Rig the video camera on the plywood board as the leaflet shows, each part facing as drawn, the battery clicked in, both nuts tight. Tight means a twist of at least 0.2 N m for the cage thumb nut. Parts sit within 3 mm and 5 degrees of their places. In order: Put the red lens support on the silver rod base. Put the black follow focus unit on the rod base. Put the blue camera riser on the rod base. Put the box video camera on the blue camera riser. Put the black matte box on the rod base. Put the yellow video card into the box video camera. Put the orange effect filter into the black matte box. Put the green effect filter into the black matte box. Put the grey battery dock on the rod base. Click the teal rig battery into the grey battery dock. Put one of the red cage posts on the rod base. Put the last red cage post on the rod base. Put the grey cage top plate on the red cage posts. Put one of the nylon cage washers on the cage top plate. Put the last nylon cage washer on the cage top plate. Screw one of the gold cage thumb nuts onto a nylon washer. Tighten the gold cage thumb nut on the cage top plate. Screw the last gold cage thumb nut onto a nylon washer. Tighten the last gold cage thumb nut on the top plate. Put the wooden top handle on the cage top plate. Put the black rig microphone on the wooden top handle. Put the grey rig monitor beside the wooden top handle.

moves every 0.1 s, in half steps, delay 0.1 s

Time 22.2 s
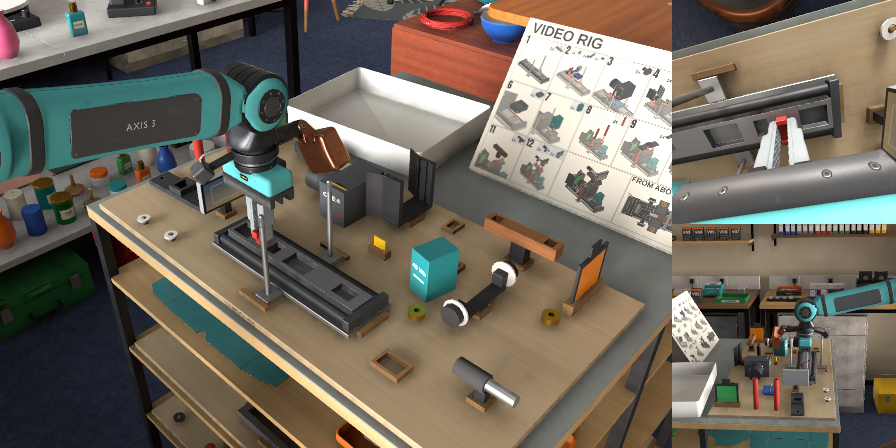C535 R471654465500600500430500571011

R498500499499500502506
hold
hold
hold
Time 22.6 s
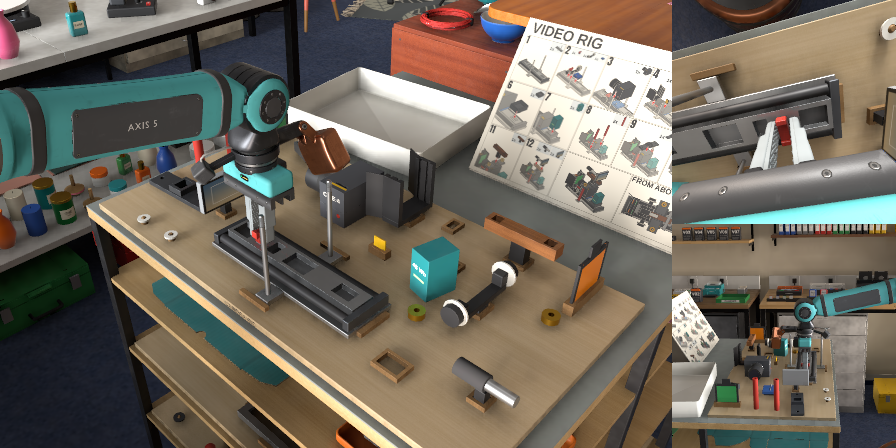C535 R471654465499600500430500571017

hold
R498474499
R499446497
R506406494
R519380490
R548370478
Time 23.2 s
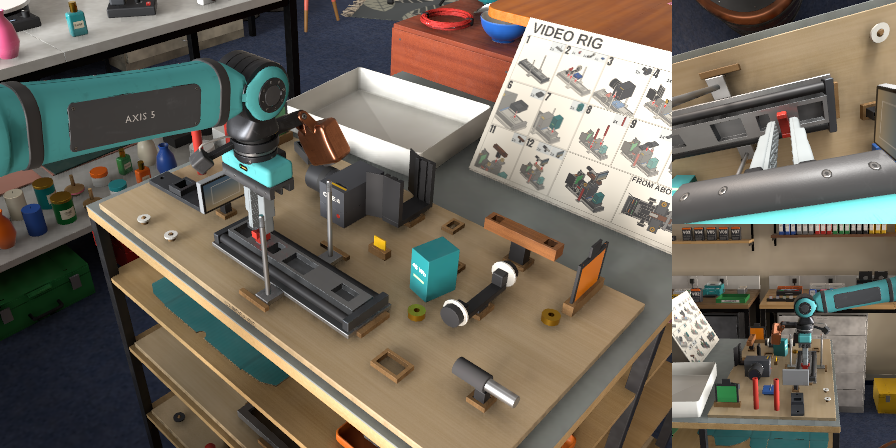C535 R471648465499600500430500571017

R578374465500500500506
R610396452
R632420444500500500505
R648448436
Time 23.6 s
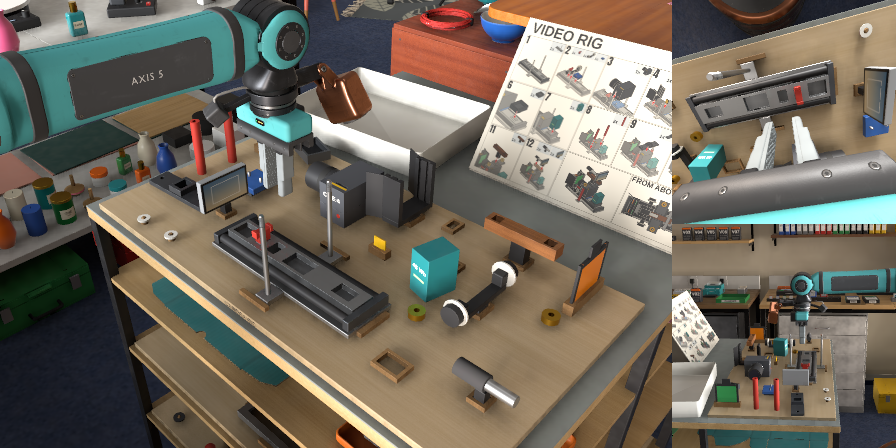C535 R483626460499600500430499571028

R654470433499500497505
R658490430
R658506430
R657524432
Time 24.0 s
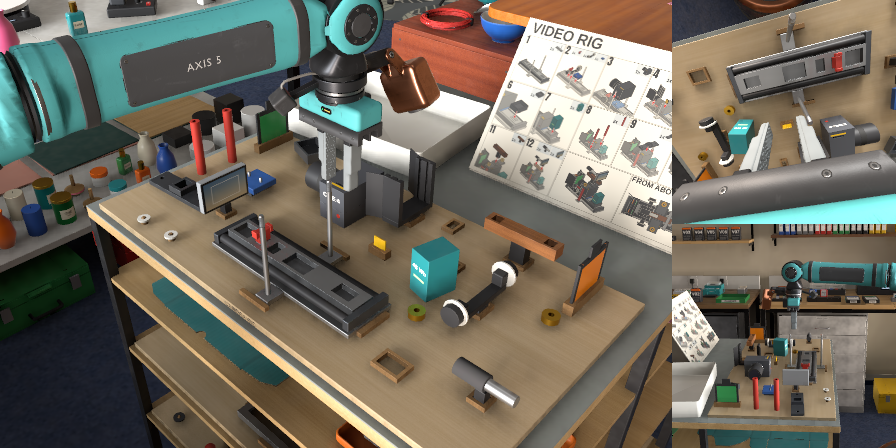C535 R504621451499600501430499571033

R654540433
R646558435
R640574439
R622592445
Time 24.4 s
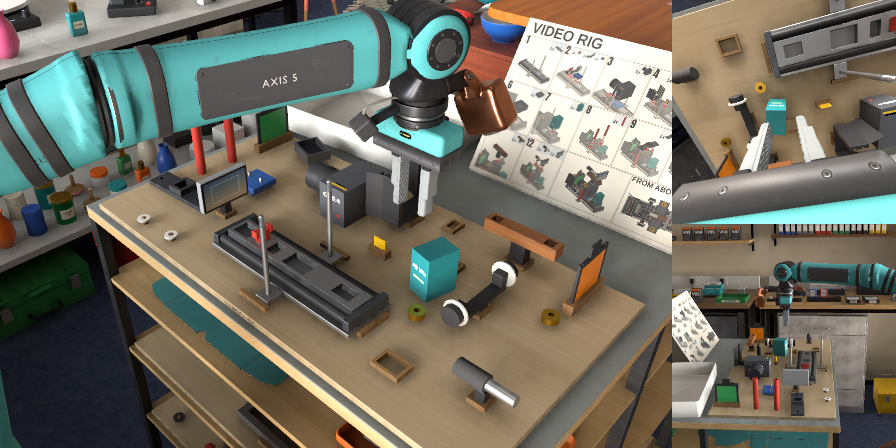C535 R529626441499600500430499571033

R604604454
R575608465
R551602477
R527586487
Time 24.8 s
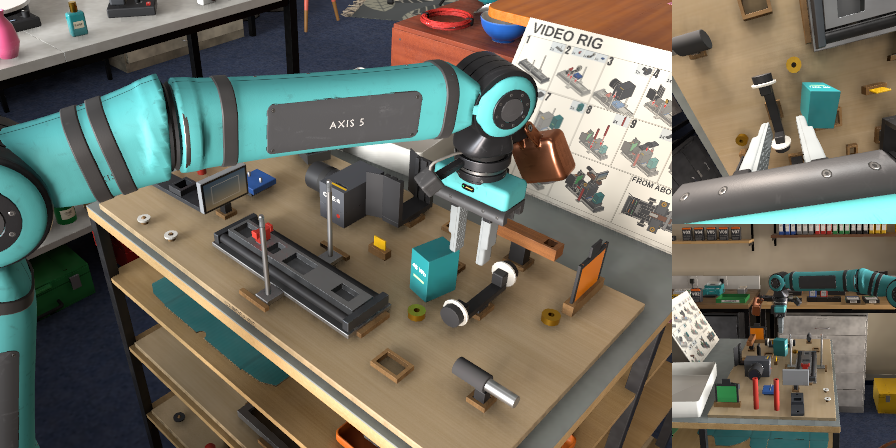C535 R547642433499600500430499571033

R511566492
R502540496
hold
R498504499
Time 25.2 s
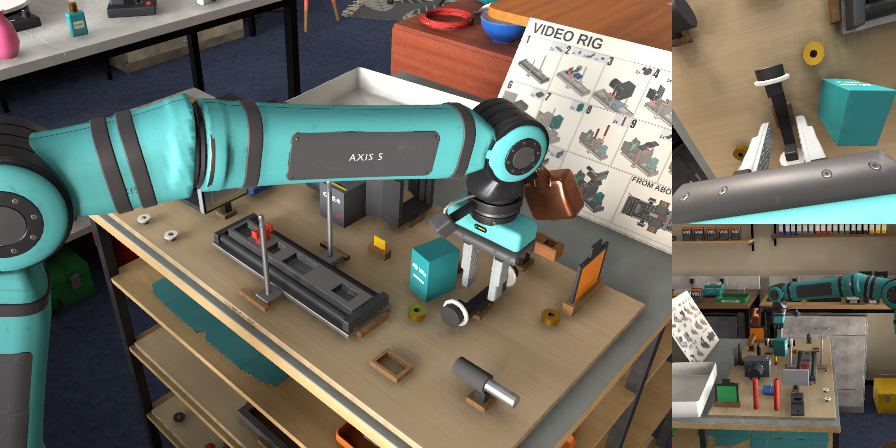C535 R551654431500600500430500571033

hold
hold
R496508498
R496518498500498500500
R496524498
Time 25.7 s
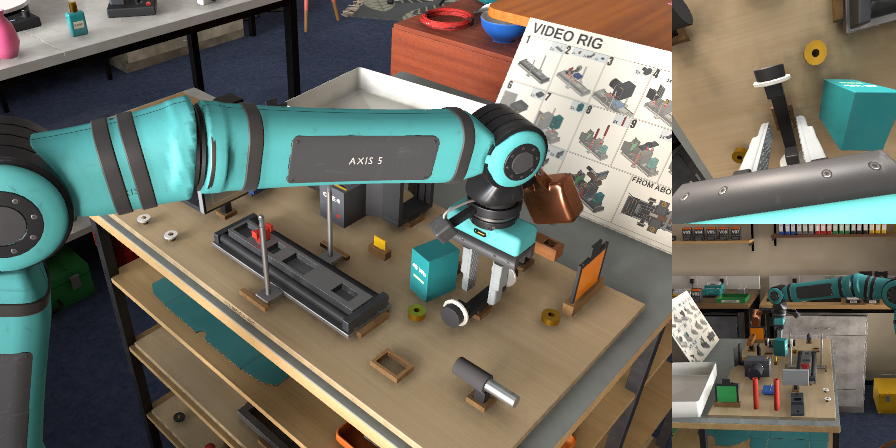C535 R551656431500600500430500571033

R497522501
R497512501
hold
hold
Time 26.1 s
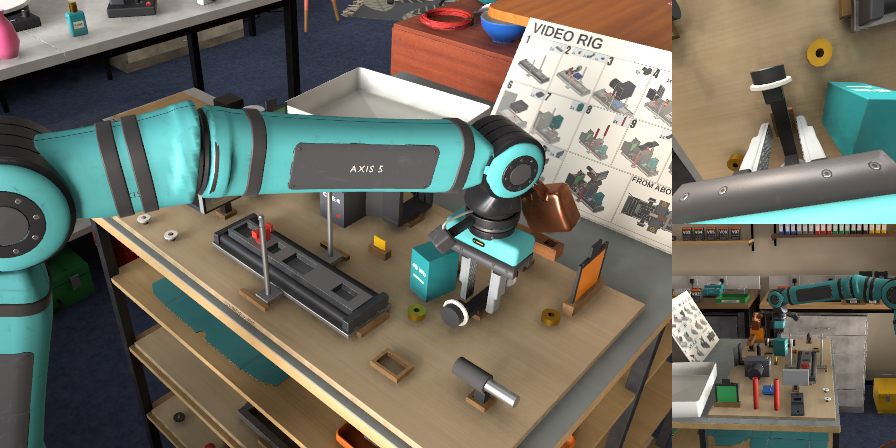C535 R551659431500600500429500571033

R496498498502500501467
hold
hold
hold
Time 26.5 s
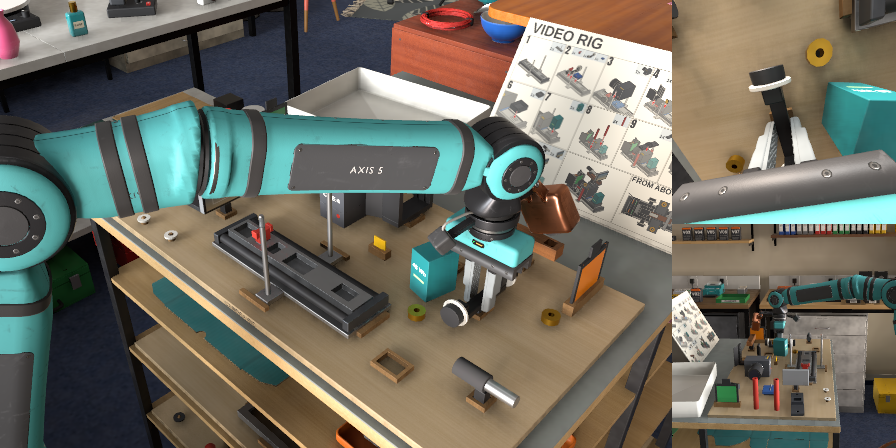C535 R550660431499600501429499570017

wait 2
R498476499
R496452500
R489414503
R473386508
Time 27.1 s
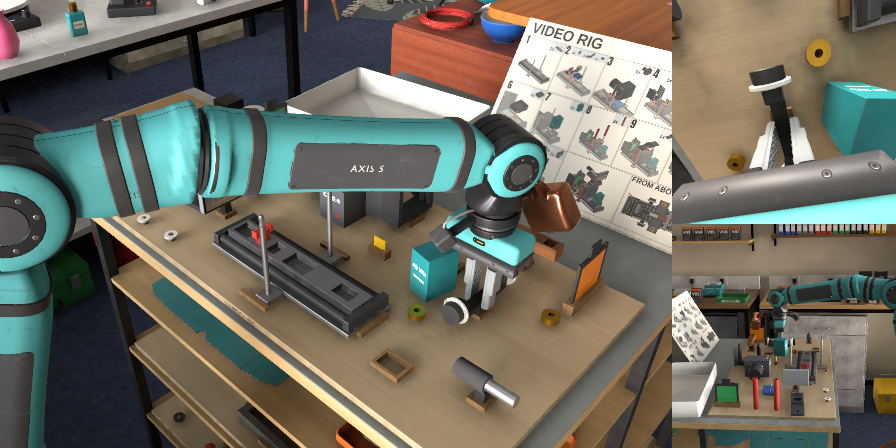C535 R550656431499600501429499571017

R445374518
R416374530
R390384541
R373396546
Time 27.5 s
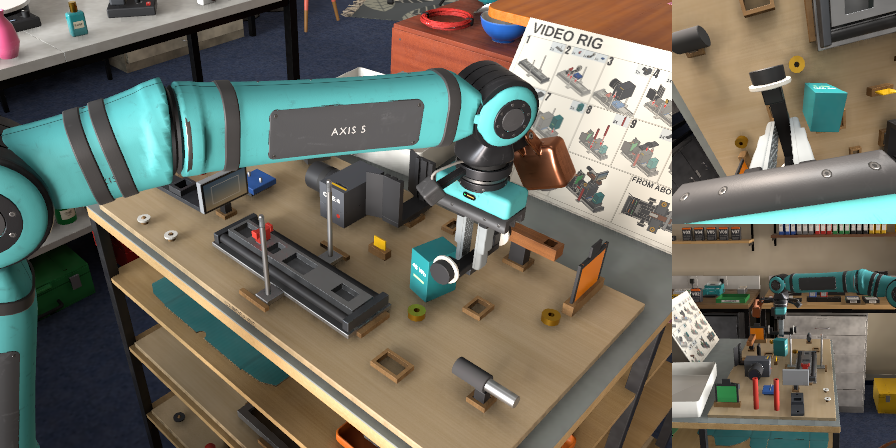C535 R544640434500600501429499570017

R363408549500500500500
R357420551
R351432554
R347442557
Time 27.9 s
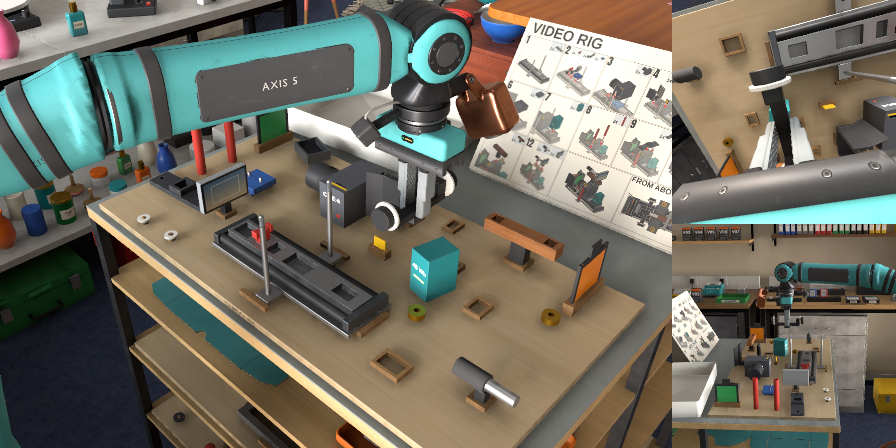C535 R524624441500600500429500571017

R344456557
R342472558
R343500556
R348528555
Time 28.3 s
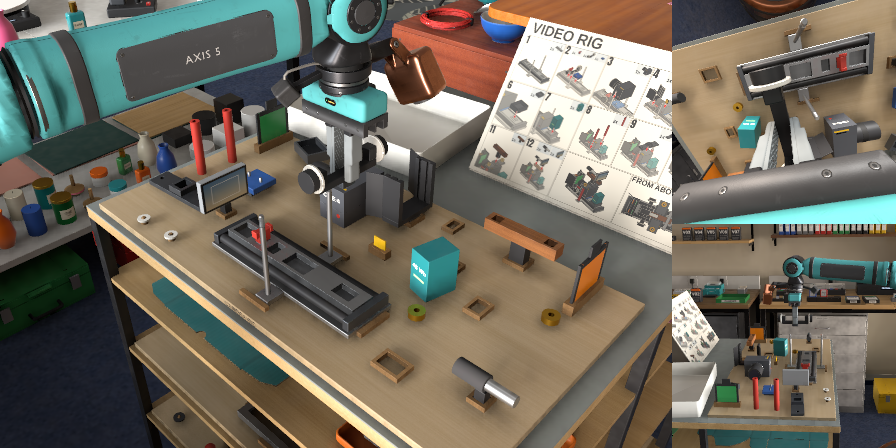C535 R500617451500600500429500571017

R376570545
R410604533
R447624519
R475626509
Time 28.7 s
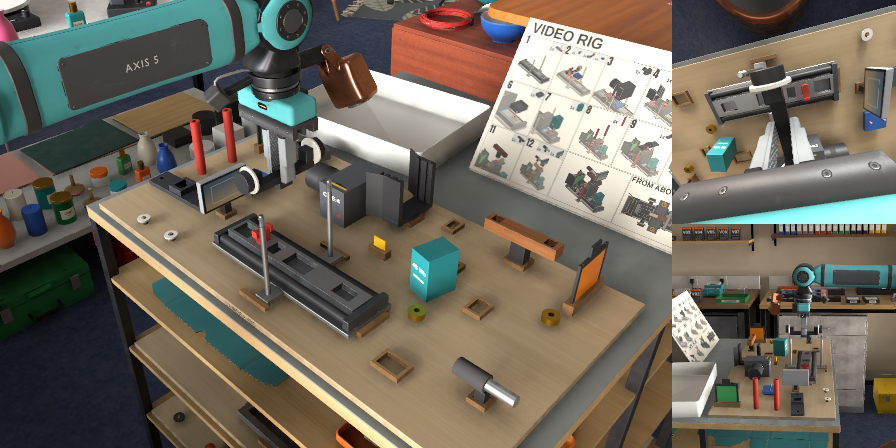C535 R479625459500600500429500570017

R489610503
R496592500
R496570498
R496550498
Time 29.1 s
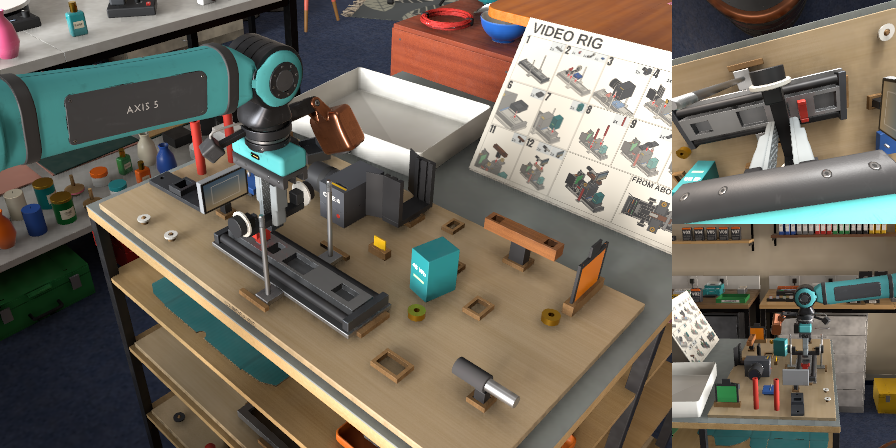C535 R476644460500600500429500571017

R498530499
hold
hold
hold
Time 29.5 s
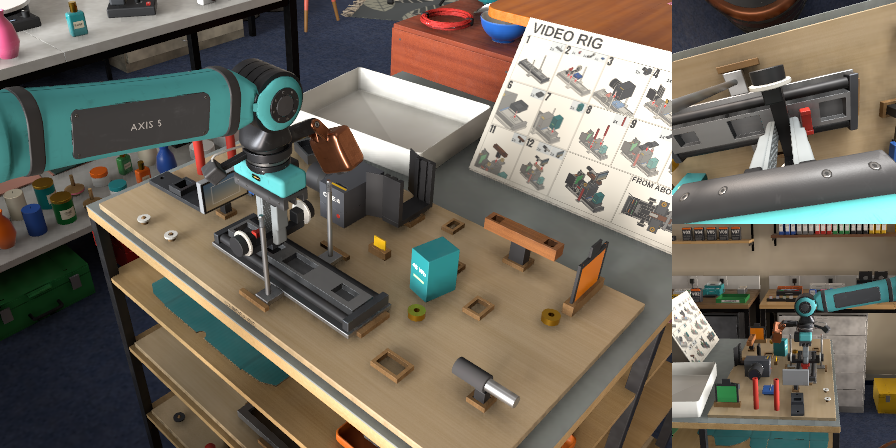C535 R476651460500600500429500571017

hold
R499500497500502500500
R499504497497502501500
R499506497
R498510499
R498514499
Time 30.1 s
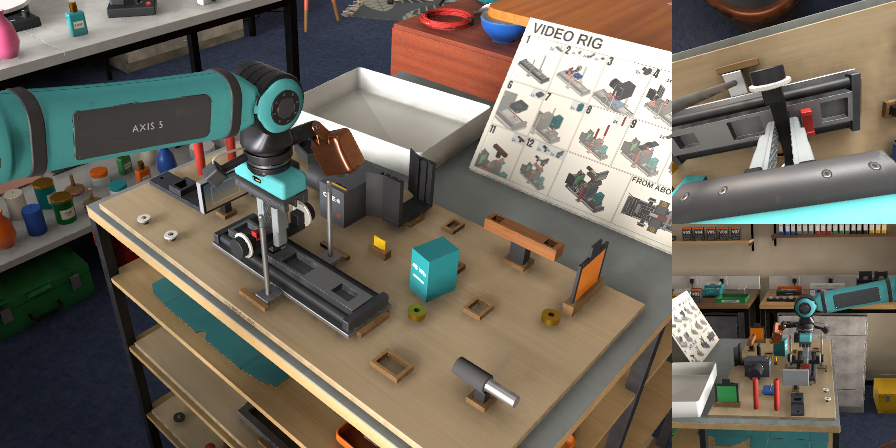C535 R476652460499600500430500571017

R498518499
hold
hold
hold
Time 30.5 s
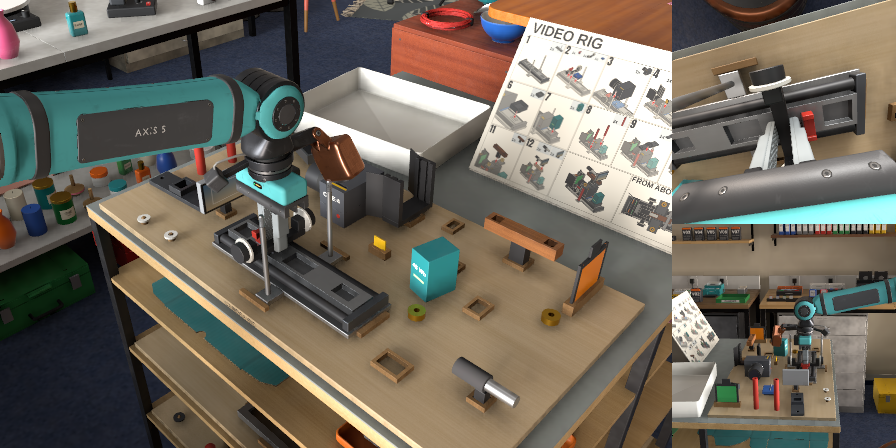C535 R476654460499600499430500571017

hold
R499500497500500500510
R498500499500500500505
hold
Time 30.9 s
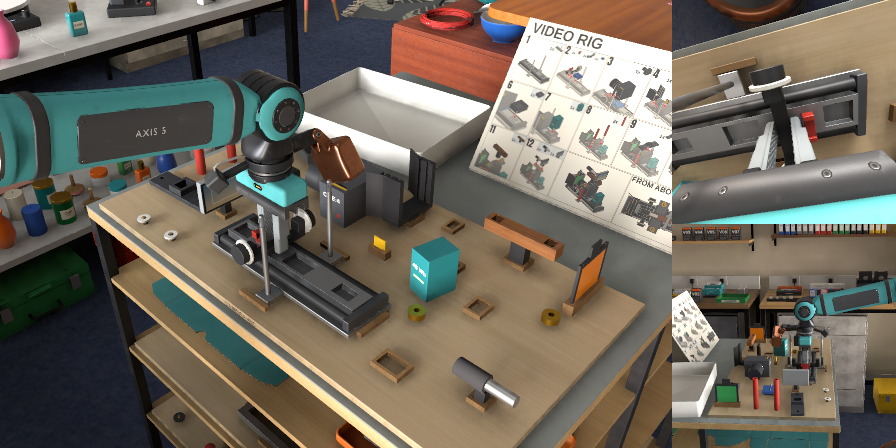C535 R476655460499600499430500571026

R498498499
hold
hold
R498474499
R497448501
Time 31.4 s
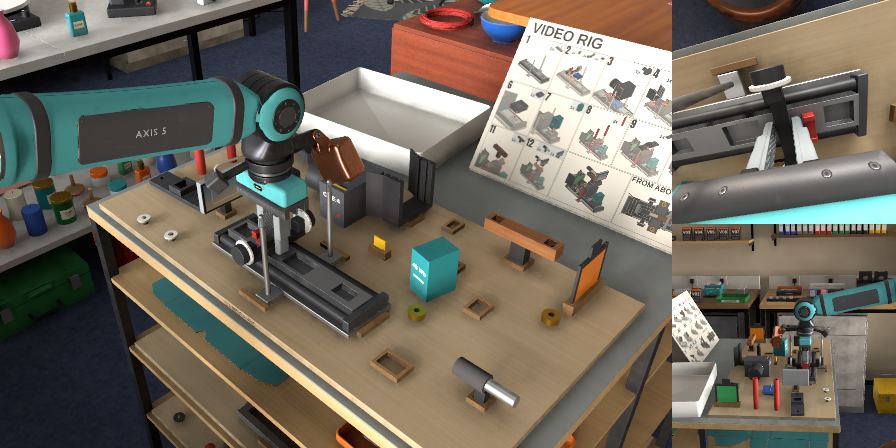C535 R476654460499600499430500571022

R495412513499500502500
R489394533495500504500
R479400573490498510500
R470422611485496515500
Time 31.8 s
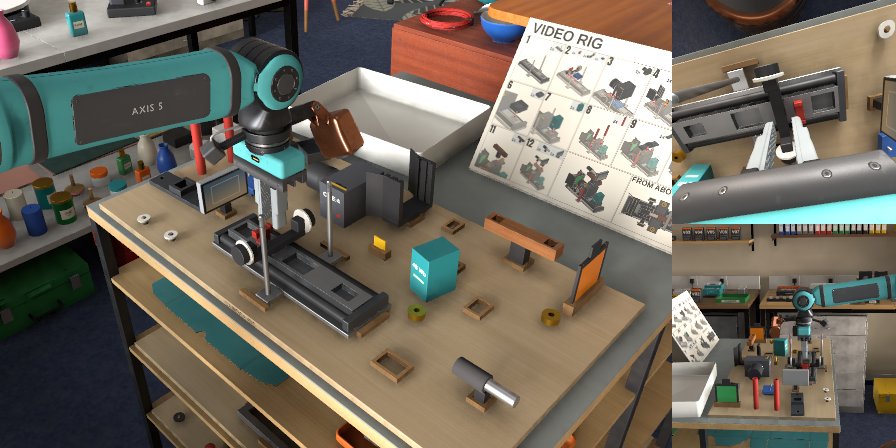C535 R475642463498600498430500571022

R463452641481496519500
R458476655479496523516
R456498658477496522500
R457514656479496523521
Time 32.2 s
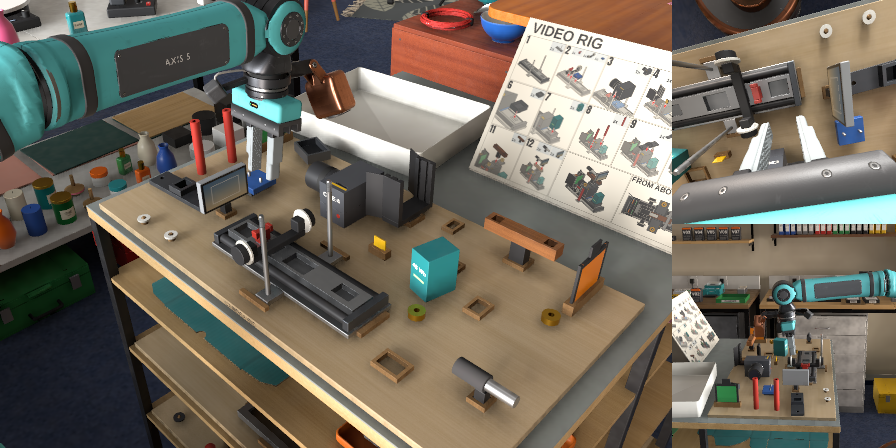C535 R470634484489599488428500570038

R458532650480496521500
R461548636481496519515
R468562610485496515500
R477570581489498512500
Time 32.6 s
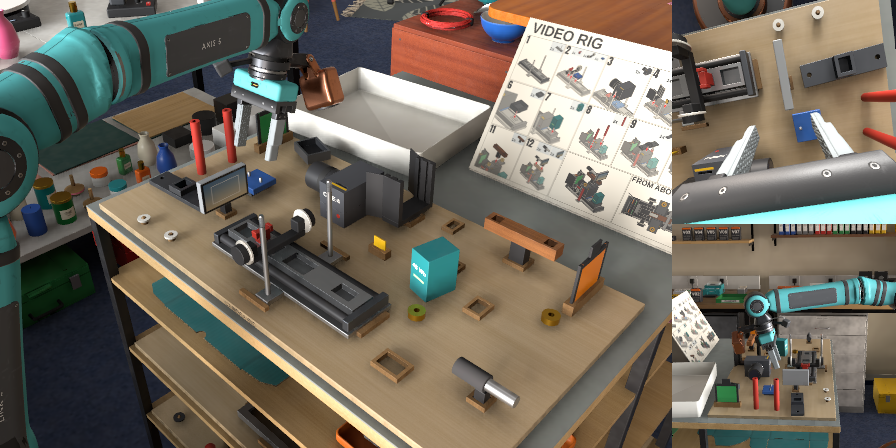C535 R465639507479595476427500568069

R485568549
R492558523
R495538509499500502500
hold
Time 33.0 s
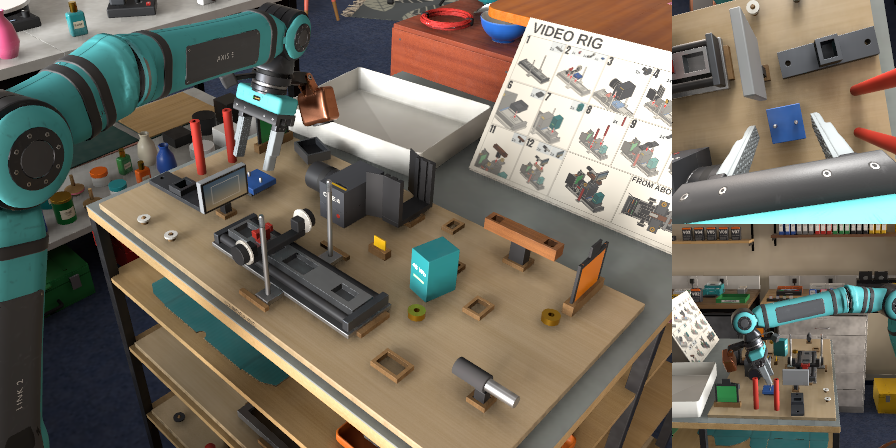C535 R462650516475593473426500568069

R498506499
hold
hold
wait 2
R501514498500502500500
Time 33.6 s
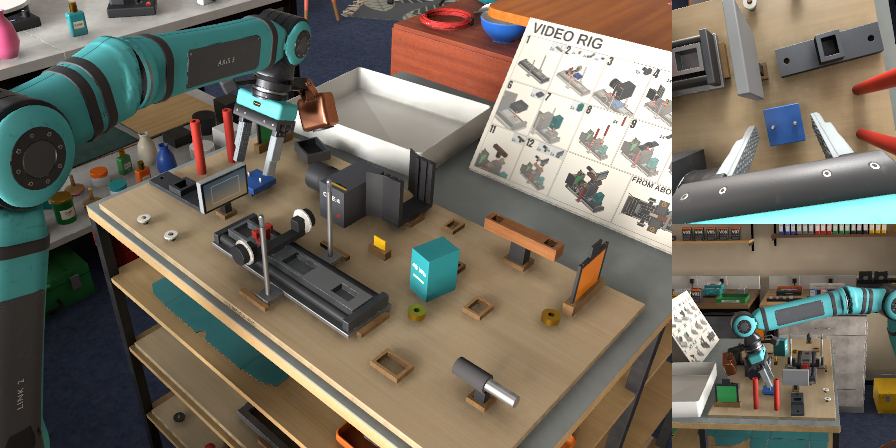C535 R462652516474593472426500567069

R502532496500504500500
R502542496
R501538498
hold
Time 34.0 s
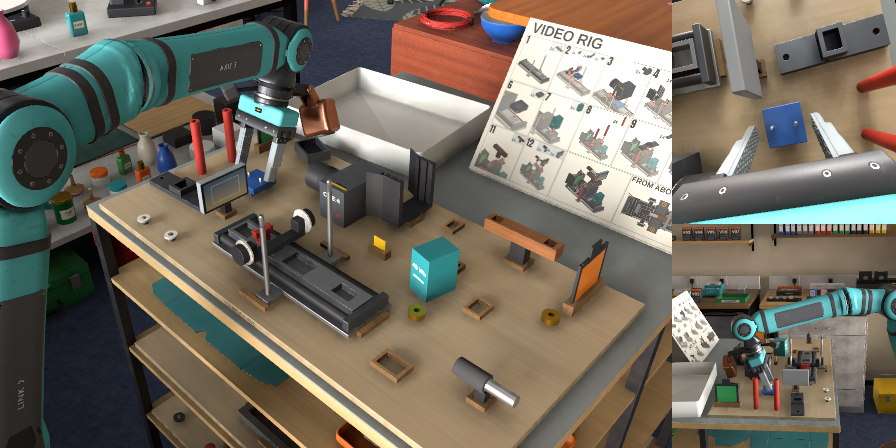C535 R463656516474593473427500569069

R498510499
hold
R498500499501500498460
R498498499501500498460
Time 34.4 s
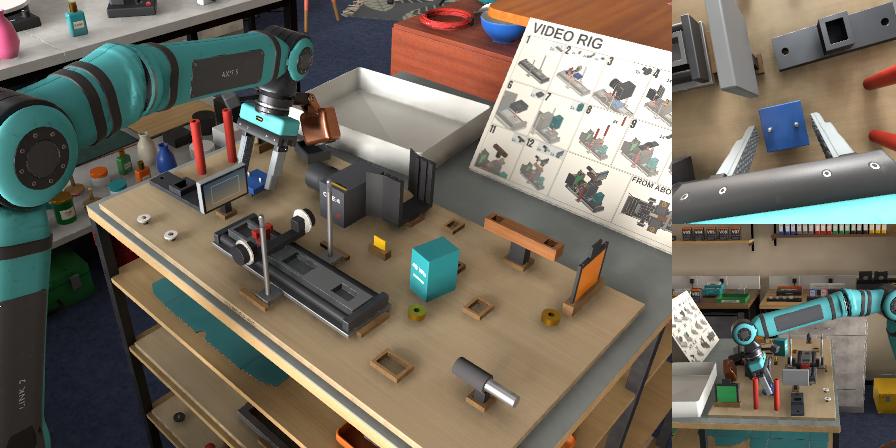C535 R463659516474593473427500569069

R499498497500500500460
R499498497500500500490
R499498497500500500490
R499498497500500500490
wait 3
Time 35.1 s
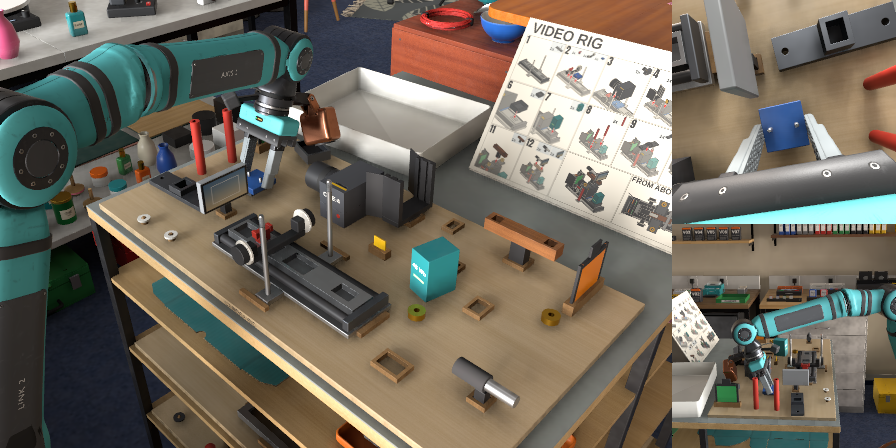C535 R463659516474593473427500569053

hold
R498476499
R498452499
R498412499
R501384494501498498500
R510368469500482500500
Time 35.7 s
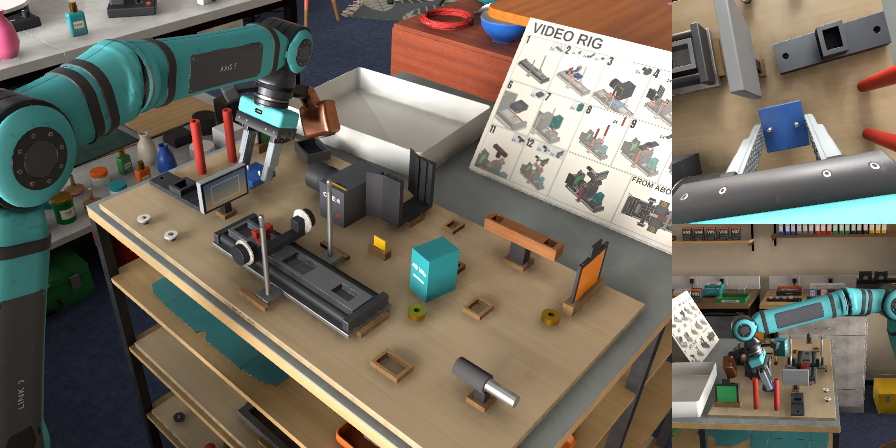C535 R462651516474593473427500569053

R521368436500462500500
R534394398500436500500
R544426367500416500500
R551460350498404499500
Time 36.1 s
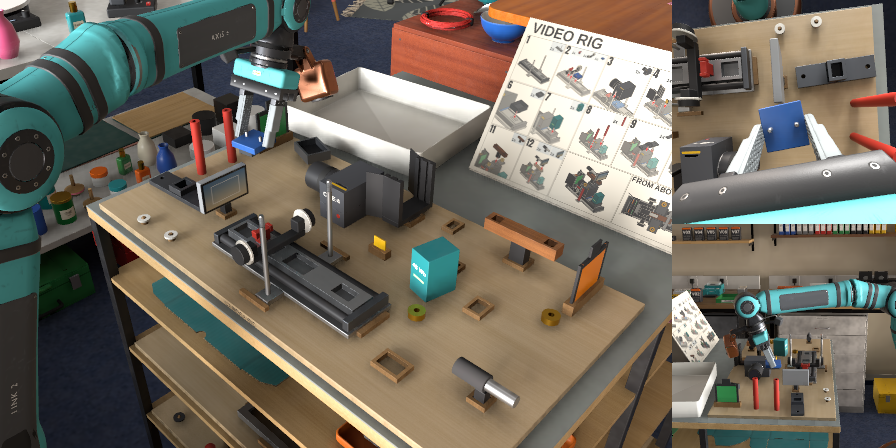C535 R466632506481593469414499551053

R555486341498398499500
R557506342498396499500
R556522344498396499500
R554536348499398497500
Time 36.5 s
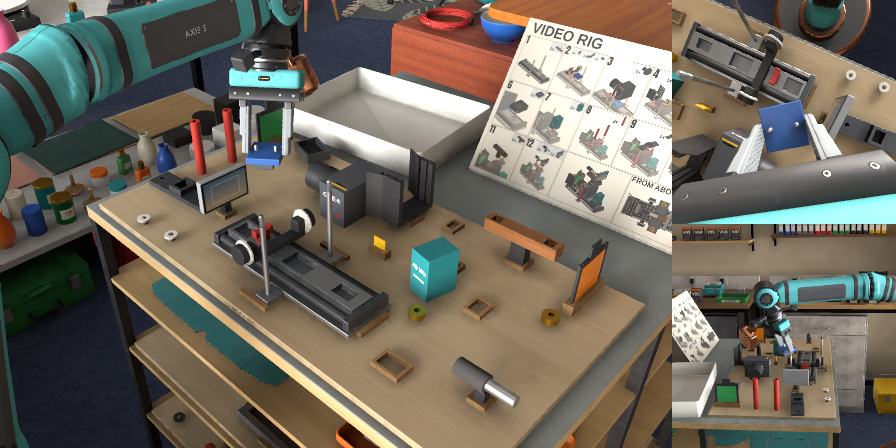C535 R473629485497593463400499506053

R552546356499402497500
R547554371499410497500
R539560389498424499500
R528564418498442499500
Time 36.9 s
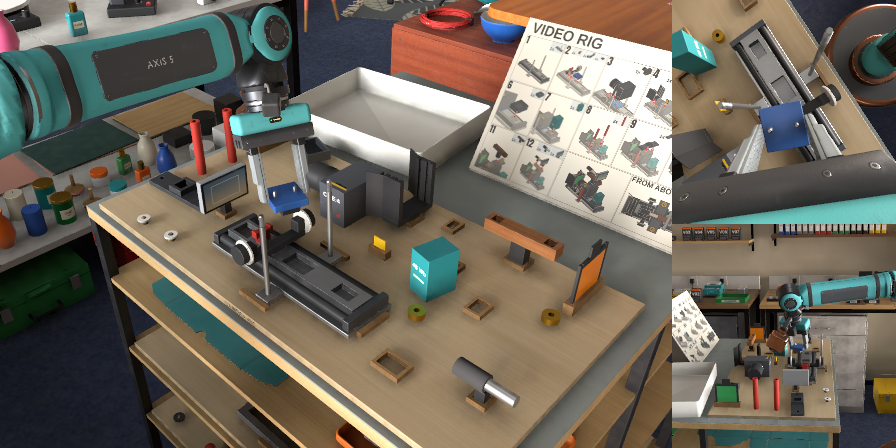C535 R482636462517593467412500453053

R520564442500458500500
R511558467
R505546482
R499528493501496498500
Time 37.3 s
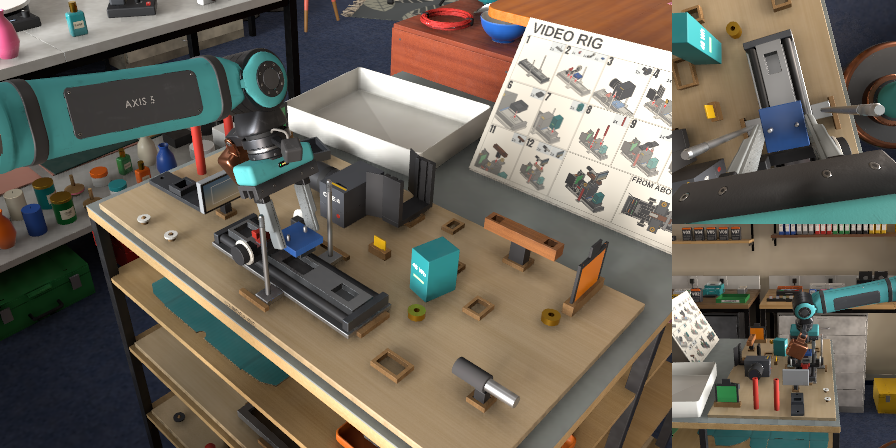C535 R486646451526593473428500431053

R499514497
hold
hold
hold
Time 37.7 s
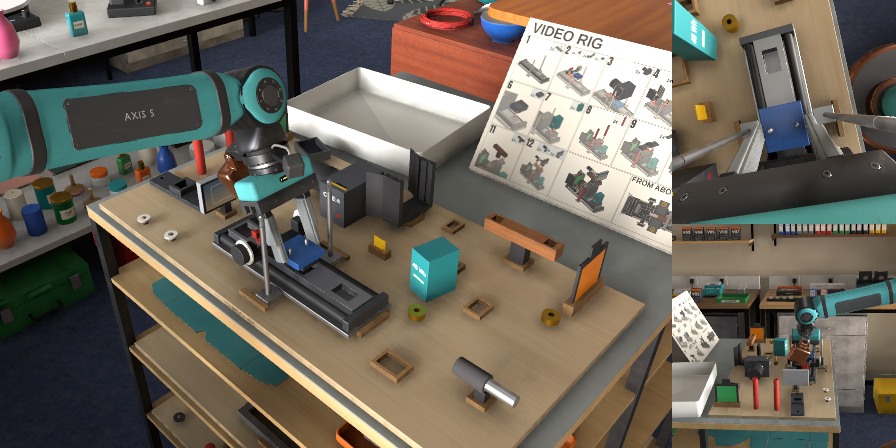C535 R486650450527593474429500430053

hold
R498500499499500502500
R498504499
R498508499
R498510499
